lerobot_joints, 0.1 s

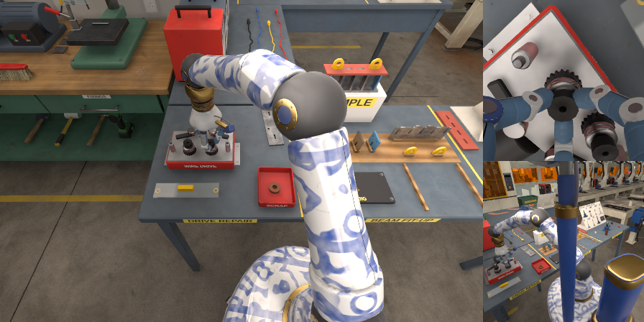R joints -25 40 23 77 -17 66 -72, 482 344 954, 0 -1 -100, -53 85 -1, 20, tips 0 -19 145, 16 9 146, -15 9 145. Torso joints 507. Base. Camera 13 164 1522, 58 10 -81, 17 -99 0
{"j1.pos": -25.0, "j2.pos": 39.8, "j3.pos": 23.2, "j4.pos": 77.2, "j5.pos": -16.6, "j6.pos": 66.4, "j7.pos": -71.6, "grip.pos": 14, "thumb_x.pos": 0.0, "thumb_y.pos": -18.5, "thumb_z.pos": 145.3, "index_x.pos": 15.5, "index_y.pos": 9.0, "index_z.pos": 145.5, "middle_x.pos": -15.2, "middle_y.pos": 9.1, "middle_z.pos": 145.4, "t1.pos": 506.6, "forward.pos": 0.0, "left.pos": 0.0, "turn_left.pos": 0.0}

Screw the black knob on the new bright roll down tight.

{"j1.pos": -28.5, "j2.pos": 39.0, "j3.pos": 17.6, "j4.pos": 77.0, "j5.pos": -12.5, "j6.pos": 66.3, "j7.pos": -48.2, "grip.pos": 4, "thumb_x.pos": 0.0, "thumb_y.pos": 1.5, "thumb_z.pos": 134.4, "index_x.pos": -9.5, "index_y.pos": -5.0, "index_z.pos": 128.8, "middle_x.pos": 8.9, "middle_y.pos": -6.6, "middle_z.pos": 128.5, "t1.pos": 506.8, "forward.pos": -0.1, "left.pos": 0.0, "turn_left.pos": 0.0}
